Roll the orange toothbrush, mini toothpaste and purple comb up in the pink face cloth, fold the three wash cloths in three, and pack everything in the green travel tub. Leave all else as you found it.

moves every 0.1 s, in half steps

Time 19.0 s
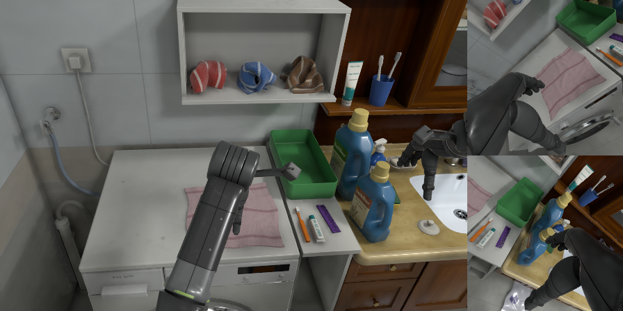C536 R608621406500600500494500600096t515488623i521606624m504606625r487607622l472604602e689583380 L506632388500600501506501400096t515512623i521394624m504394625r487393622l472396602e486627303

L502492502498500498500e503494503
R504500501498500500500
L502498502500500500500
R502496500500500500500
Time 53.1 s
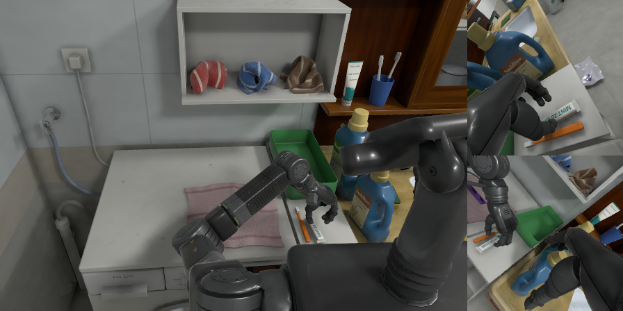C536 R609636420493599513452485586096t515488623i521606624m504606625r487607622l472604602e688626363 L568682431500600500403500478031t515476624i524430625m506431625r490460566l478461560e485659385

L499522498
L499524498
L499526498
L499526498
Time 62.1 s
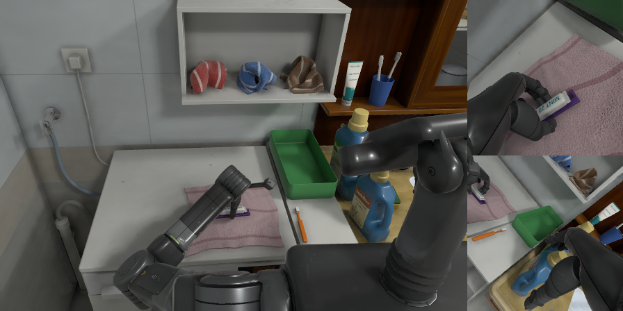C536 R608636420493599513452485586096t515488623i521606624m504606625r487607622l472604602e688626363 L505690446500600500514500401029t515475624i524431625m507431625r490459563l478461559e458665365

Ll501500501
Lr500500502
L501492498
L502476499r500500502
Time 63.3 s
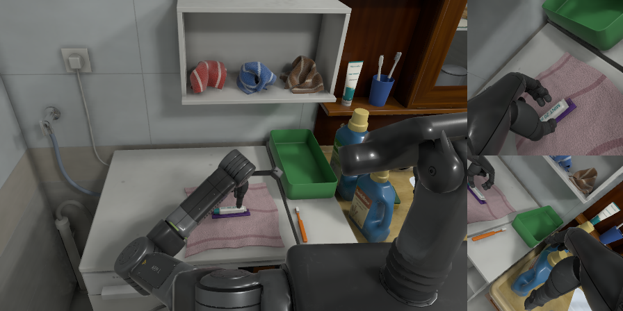C536 R608636420493599513452485586096t515488623i521606624m504606625r487607622l472604602e688626363 L510677444500600500500500400029t515475624i524431625m507431625r490460566l479461560e458659369

L498498499
L501500498
L503500497500502500500
L507498496500508500500
L514498495500514500500
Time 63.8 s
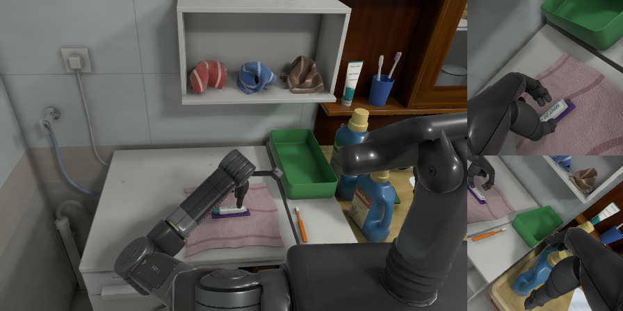C536 R608636420493599513452485586096t515488623i521606624m504606625r487607622l472604602e688626363 L511677444500600500498500400029t515475624i524431625m507431625r490460566l479461560e458659369

L518498494500520500500
L525500492500526500500
L529500491501530498500
L534500490501532498500
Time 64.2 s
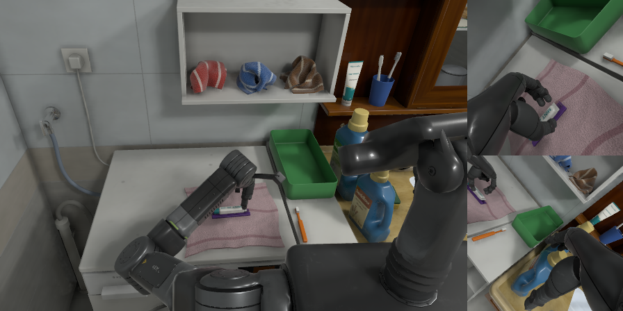C536 R608636420493599513452485586096t515488623i521606624m504606625r487607622l472604602e688626363 L516677443500600500480500402029t515475624i524431625m507431625r490460566l479461560e458659370

L534498490500534500500
L535498493500536500500
L535500493500536500500
L535500491501534498500
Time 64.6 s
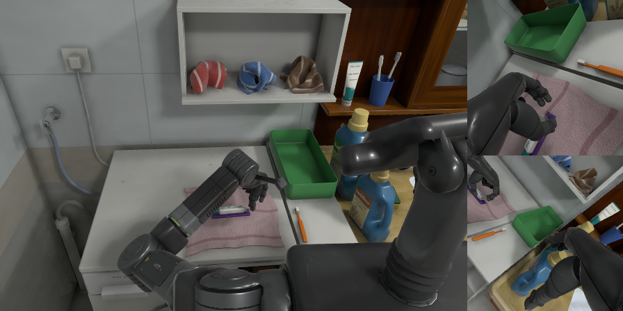C536 R608636420493599513452485586096t515488623i521606624m504606625r487607622l472604602e688626363 L524677442499600500456500410029t515475624i524431625m507431625r490460566l479461560e459659371

L534498490501534498500
L534498490500536500500
L534500490500536500500
L535500491500534500500
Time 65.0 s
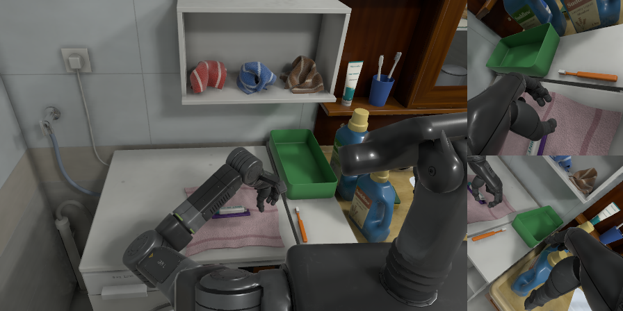C536 R608636420493599513452485586096t515488623i521606624m504606625r487607622l472604602e688626363 L532677440500600500434500425029t515475624i524431625m507431625r490460566l479461560e462658374

L535500491501534498500
L534498488501534498500
L534498490500534500500
L535498491500536500500
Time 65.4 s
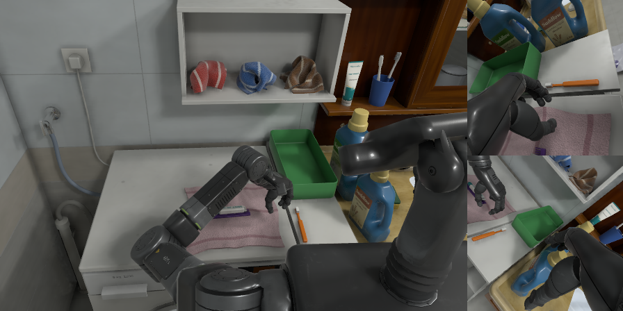C536 R608636420493599513452485586096t515488623i521606624m504606625r487607622l472604602e688626363 L539678438500600500418500443029t515475624i524431625m507431625r490460566l479461560e465657377

L534500490500536500500
L534500490500534500500
L534500490500534500500
L535500491501536498500
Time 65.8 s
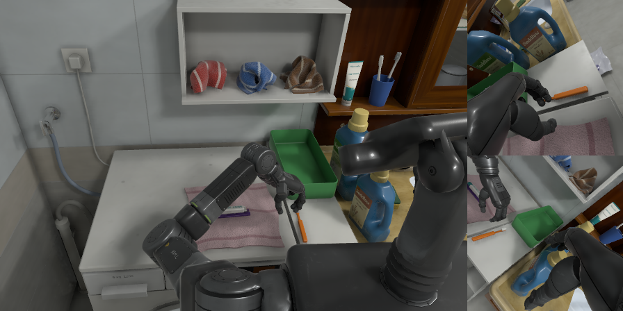C536 R608636420493599513452485586096t515488623i521606624m504606625r487607622l472604602e688626363 L547678437499600500406500467029t515475624i524431625m507431625r490460566l479461560e471656381

L535508491501534498500
L536518489500530500500
L535528491500528500500
L531538493500522500500
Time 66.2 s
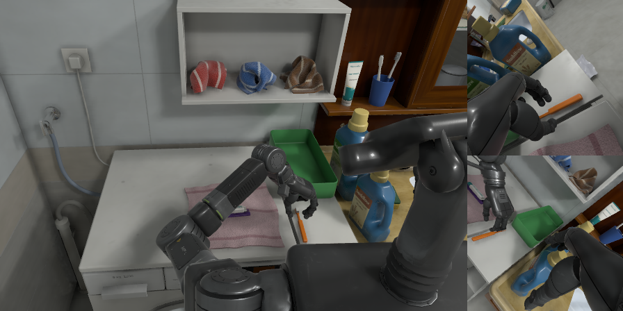C536 R609636420493599513452485586096t515488623i521606624m504606625r487607622l472604602e688626363 L555682435500600500401500490029t515475624i524431625m507431625r490460566l479461560e478656384

L520544495500514500500
L510542494
L503532497
L499522498
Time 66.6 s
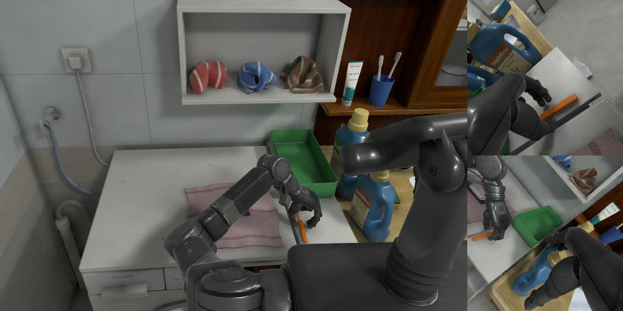C536 R608636420493599513452485586096t515488623i521606624m504606625r487607622l472604602e688626363 L558691434500600500400500496029t515475624i524431625m507431625r490460566l479461560e481660383

L499512498
hold
hold
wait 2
Lt500496500i500504500m500504500
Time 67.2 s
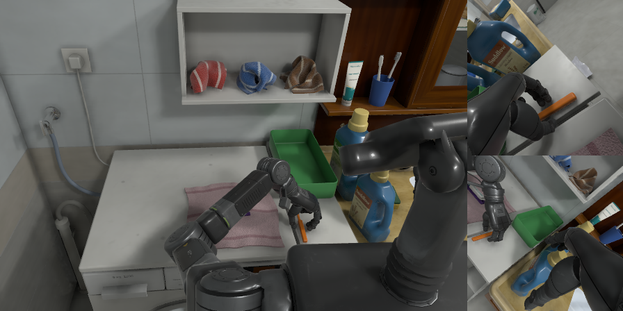C536 R609636420493599513452485586096t515488623i521606624m504606625r487607622l472604602e688626363 L558692434500600500400500496029t515475624i523431625m507431625r490460566l479461560e481660383

Li500505500m500505500
Lt500496500
Lt500496500i500505500m500505500
Li500505500m500505500
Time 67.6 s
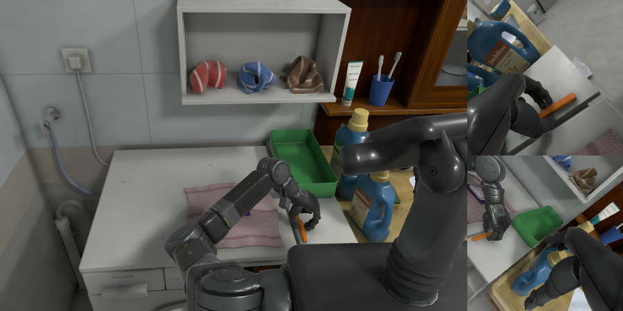C536 R609636420493599513452485586096t515488623i521606624m504606625r487607622l472604602e688626363 L558692434500600500400500496019t515470624i524436626m507437625r490460566l479461560e481660383

Lt500497500i500505500m500505500
Lt500497500i500506500m500505500
Lt500496500i500506500m500505500
Lt500496500i500506500m500505500
